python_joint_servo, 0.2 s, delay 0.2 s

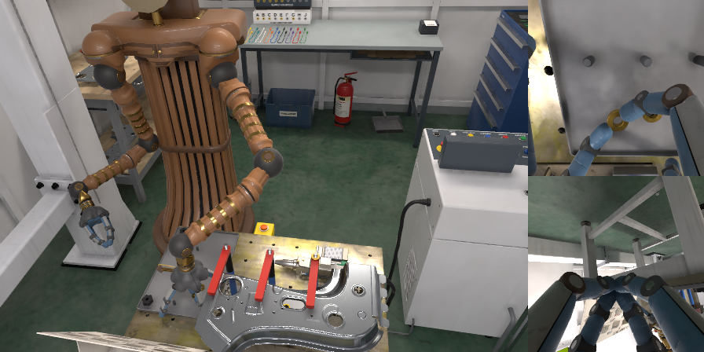R joints 12 -22 20 112 61 -79 -116, 467 -280 -6, 58 58 -58, -7 74 67, 6, tips 0 -14 178, 11 -2 179, 1 11 178, -10 -1 179. L joints 38 67 -102 79 68 -74 87, 726 199 23, 0 0 -100, -76 -65 0, 20, tips 0 20 162, 130 0 169, 1 -20 161, -128 0 172. Torso joints 241. Base. Camera 1513 615 1233, -78 -12 -62, -12 99 -5
right.servo_j([0.211, -0.385, 0.351, 1.956, 1.071, -1.376, -2.017])
right.gripper.move(0.006)
right.move_thumb(0.000, -0.014, 0.178)
right.move_index(0.011, -0.002, 0.179)
right.move_middle(0.001, 0.011, 0.178)
right.move_ring(-0.010, -0.001, 0.179)
left.servo_j([0.665, 1.161, -1.785, 1.385, 1.191, -1.296, 1.524])
left.gripper.move(0.020)
left.move_thumb(0.000, 0.020, 0.162)
left.move_index(0.130, 0.000, 0.169)
left.move_middle(0.001, -0.020, 0.161)
left.move_ring(-0.128, 0.000, 0.172)
torso.move(0.241)
base.move(0.000, 0.000, 0.000)

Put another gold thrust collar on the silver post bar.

right.servo_j([0.211, -0.386, 0.351, 1.957, 1.071, -1.376, -2.016])
right.gripper.move(0.000)
right.move_thumb(0.000, -0.012, 0.177)
right.move_index(0.007, -0.002, 0.177)
right.move_middle(0.001, 0.008, 0.176)
right.move_ring(-0.006, 0.000, 0.177)
left.servo_j([0.696, 1.275, -1.722, 1.522, 1.277, -1.415, 1.579])
left.gripper.move(0.006)
left.move_thumb(0.000, 0.017, 0.160)
left.move_index(0.118, 0.000, 0.176)
left.move_middle(0.000, -0.014, 0.158)
left.move_ring(-0.130, 0.000, 0.170)
